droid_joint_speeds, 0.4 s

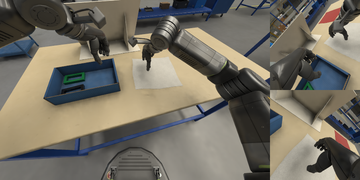R joints 97 25 -66 94 52 -88 52, 628 -63 46, 0 0 -100, 99 15 0, 74, tips 15 3 125, 21 92 126, 4 92 125, -13 90 122, -28 92 108. L joints 124 46 -84 111 79 -80 53, 549 136 140, 3 -1 -100, -97 25 -3, 43, tips 15 -18 125, 21 -76 126, 4 -76 125, -13 -77 122, -28 -79 109. Torso joints 118. Base. Head 0 39. Camera 214 1 373, 57 0 -82, 0 -100 0

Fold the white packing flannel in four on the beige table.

[0.01, 0.20, 0.04, -0.17, 0.19, 0.23, -0.42, 0.36, 0.000, 0.011, 0.000, 0.000, -0.013, 0.001, 0.000, -0.015, 0.001, 0.000, -0.014, 0.000, 0.000, -0.016, 0.002, -0.05, -0.50, -0.13, -0.52, -0.12, 0.11, 0.04, 0.55, 0.000, 0.000, 0.000, 0.000, 0.000, 0.000, 0.000, 0.000, 0.000, 0.000, 0.000, 0.000, 0.000, 0.000, 0.000, 0.002, 0.000, 0.000, 0.000, 0.00, 0.00]
